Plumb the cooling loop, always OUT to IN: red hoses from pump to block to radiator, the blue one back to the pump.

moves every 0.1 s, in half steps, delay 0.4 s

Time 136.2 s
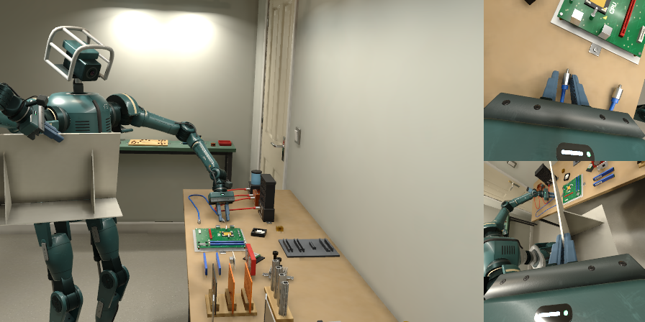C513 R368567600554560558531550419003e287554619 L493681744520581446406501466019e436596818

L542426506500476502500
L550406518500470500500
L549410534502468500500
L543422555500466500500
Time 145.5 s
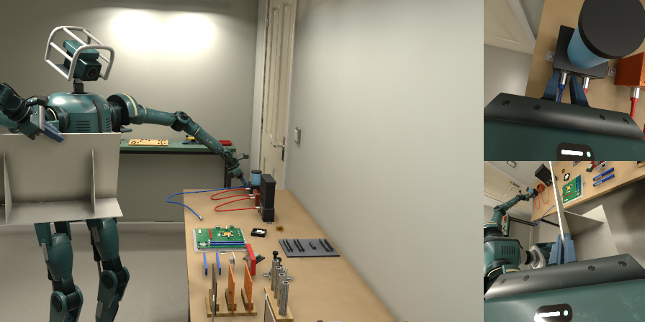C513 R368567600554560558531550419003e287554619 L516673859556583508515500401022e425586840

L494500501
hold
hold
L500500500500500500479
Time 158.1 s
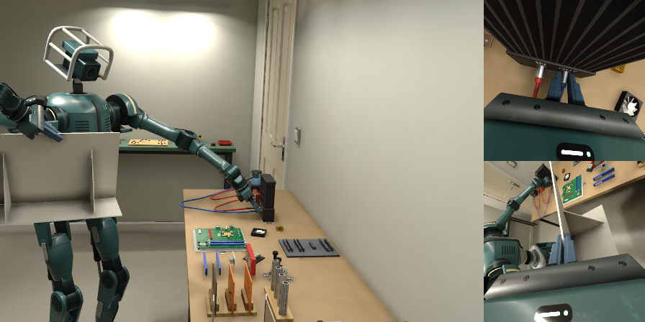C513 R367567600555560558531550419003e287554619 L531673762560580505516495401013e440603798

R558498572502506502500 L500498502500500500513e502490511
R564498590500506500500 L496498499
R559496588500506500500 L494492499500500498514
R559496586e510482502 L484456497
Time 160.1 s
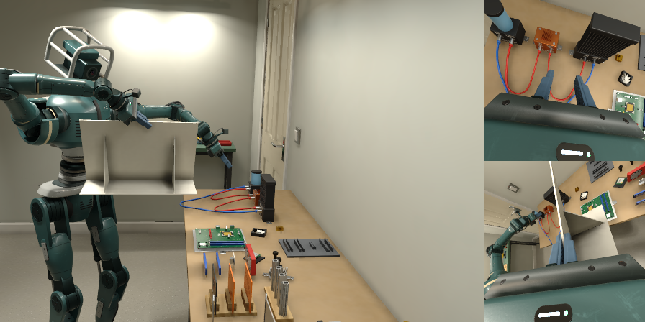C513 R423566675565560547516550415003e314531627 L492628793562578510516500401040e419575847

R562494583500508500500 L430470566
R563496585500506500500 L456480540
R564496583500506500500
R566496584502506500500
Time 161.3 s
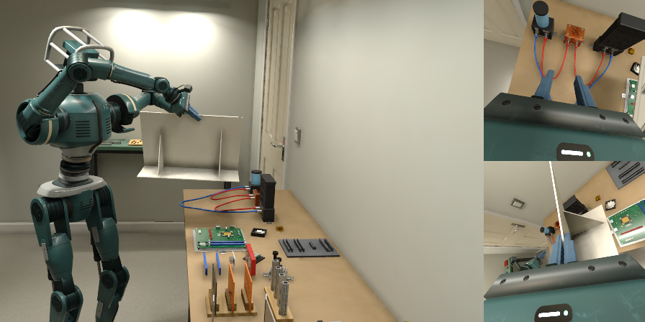C513 R463565731569561538503550413003e358517675 L468617816562578510516500401040e384558863

hold
R502498500 L500498502
L500498502
hold
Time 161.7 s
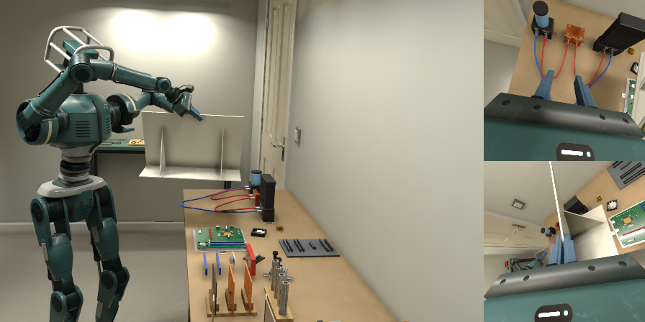C513 R464564731570561538503550413003e360518677 L468617815562578510516500401040e384558863

hold
hold
B501498503
B503496509
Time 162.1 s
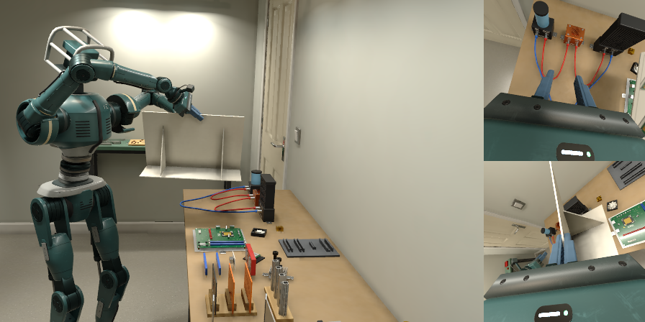C513 R464564731570561538503550413003e360518677 L468617816562578510516500401040e384558863

R500498500502502498500 L500500500 B505493516
B506490523
R498498500500500500500 B508486529
B509483535
B511481541
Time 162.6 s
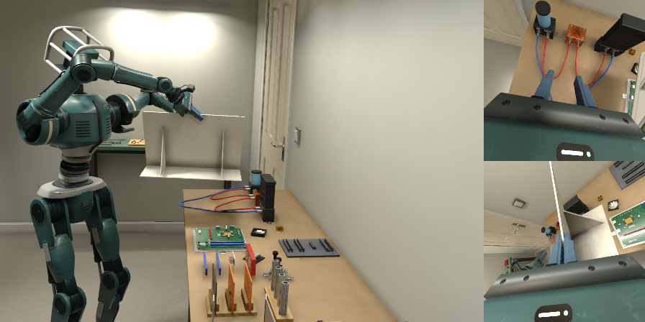C513 R465564732569561539505550413003e361518677 L467617817562578512518500402040e382558862

B513479546
B515476552
B516474557
B517472562
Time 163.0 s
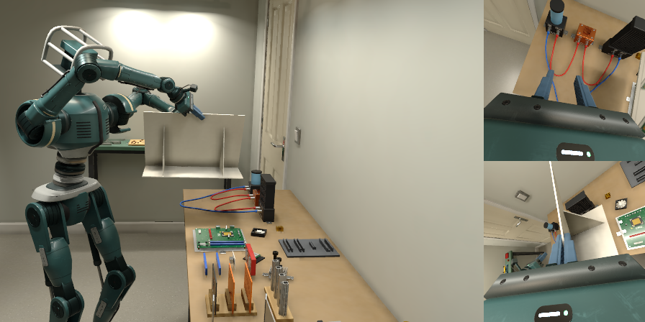C513 R465564738566561545513550414003e366518674 L459617823560578517527500404040e372558860

B519471565
B520469569
B521467574
B522465576
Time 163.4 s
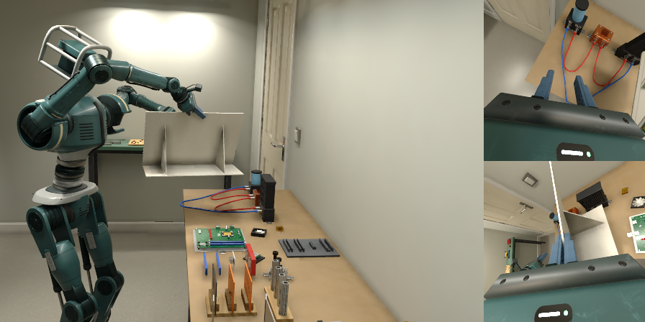C513 R465564748558560555527550417003e377518669 L445617831557578527543500410040e354558854

B523464579
B524463582
B524463583
R500500500 B524463583
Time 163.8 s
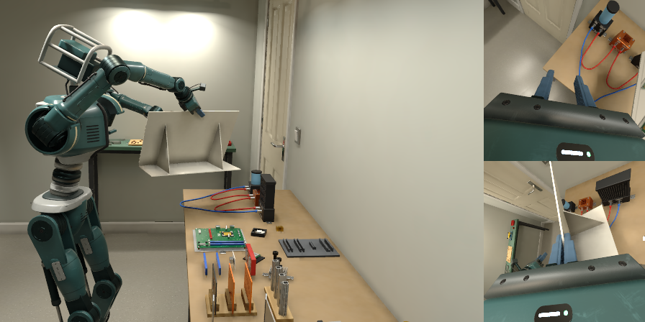C513 R462564761545560566544550425003e392518665 L425617837550578538561500421040e331558841

B525463584
B524463583
B524462584
B524463582
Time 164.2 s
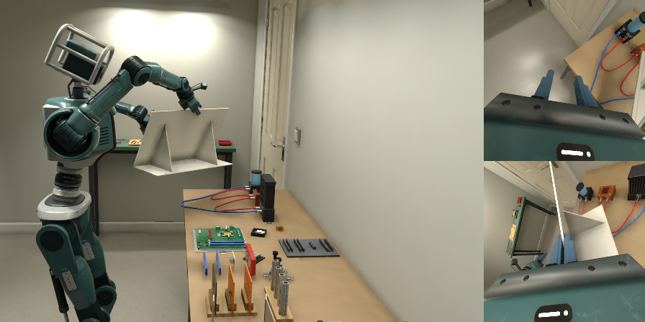C513 R455564774527560575561550438003e411518664 L400617839539578549579500438040e309558820

B524464581
B523465578
B522466576
B521467573
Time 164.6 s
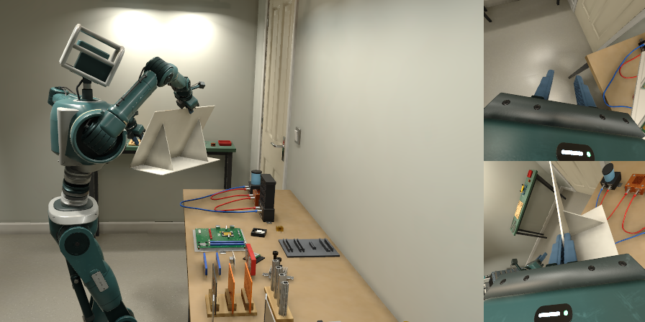C513 R444564786507560579575550456003e430518669 L375617835525578557592500460040e291558794

B519469569
B518471565
B517473560
B516474556
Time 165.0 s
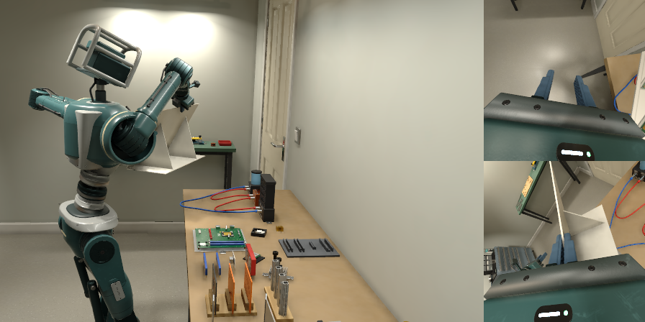C513 R433564795488560579583550474003e446518677 L354617826511578562599500483040e282558765

B514477550
B512480545
B511482539
B509484534
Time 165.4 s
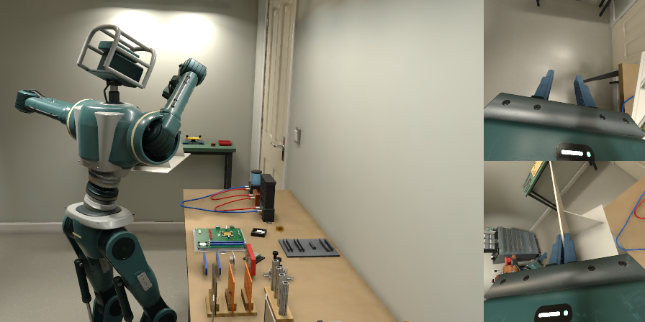C513 R421564799473560575586550491003e458518687 L338617815499578563600500502040e279558740

B507487528
B505490521
B504493514
B502497508
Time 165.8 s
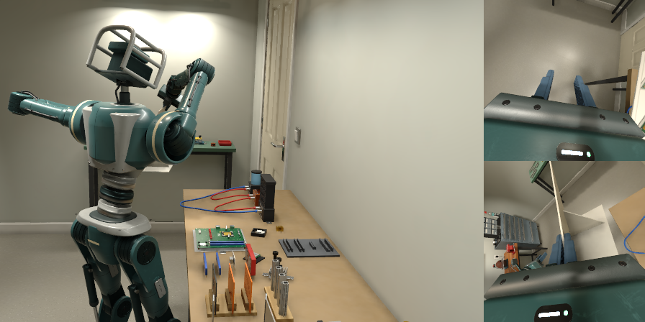C513 R414564801464560571587550502003e465518695 L329617805490578562599500515040e281558723

hold
hold
hold
hold
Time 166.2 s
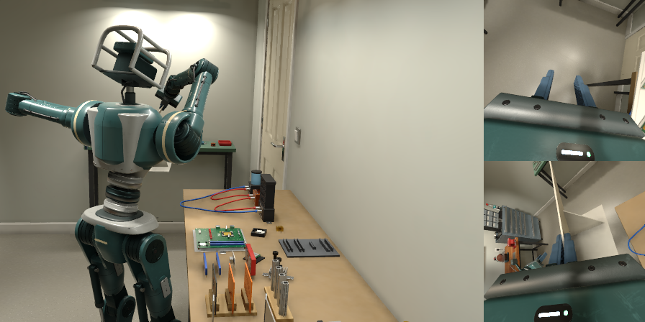C513 R410564801459560569586550507003e468518699 L325617801487578561598500521040e282558715

R504544503500498502500
R507590507499498504500
R506614509497498506500
R508610510497498506500
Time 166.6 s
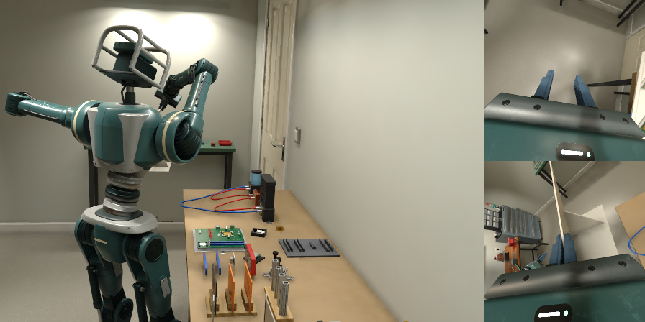C513 R410564801459560569586550508003e468518700 L325617801487578561598500521040e282558714

R507608507497496504500
R507606507499496504500
R507608507497498506500
R506608509497498506500
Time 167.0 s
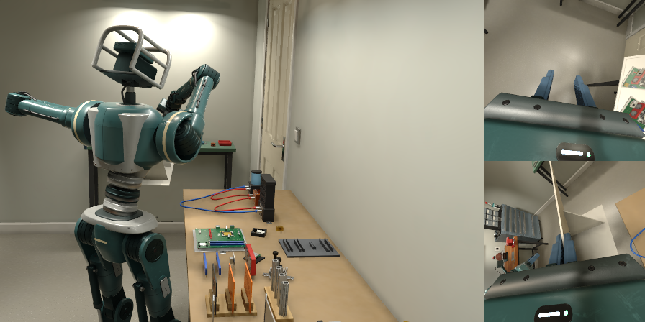C513 R411583804457559568585552509003e469523704 L325617801487578561598500521040e282558714

R506606509497498504500
R511600508499498504500
R525558507499498504500
R546516507
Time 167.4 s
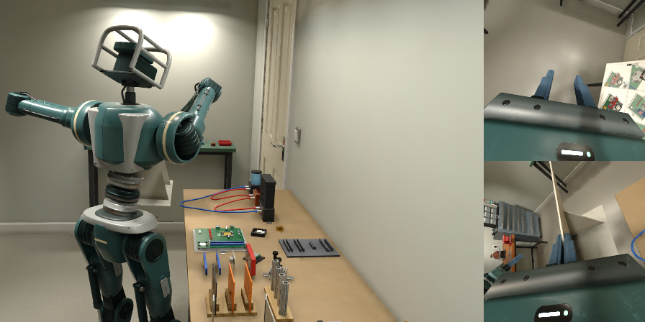C513 R413607806454558567583554510003e471536712 L325617801486578561598500521040e282558714

R556494506
R548494505
R528486503
R510476502
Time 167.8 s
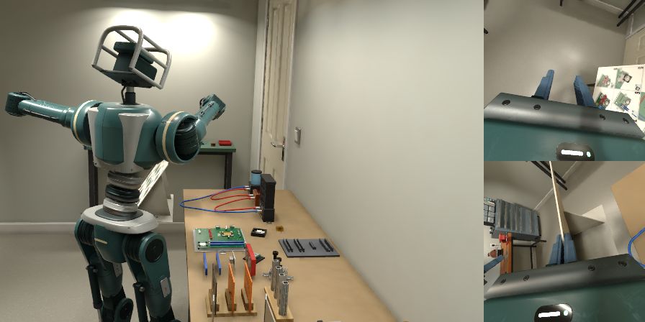C513 R417624808452557566582556511003e475552718 L325617801487578561598500521040e282558714

R498472500
R502474500
R522484504
R543496508500502502500
